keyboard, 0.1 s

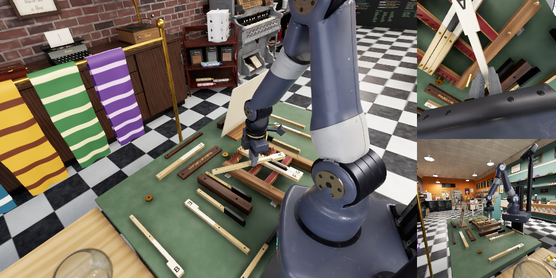R 128 579 595, -1 100 -1, 27 0 -96, 11. Base. Camera 712, -4 61 79, 100 6 0

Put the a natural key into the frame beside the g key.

> d21 r3 w18 e11 x11
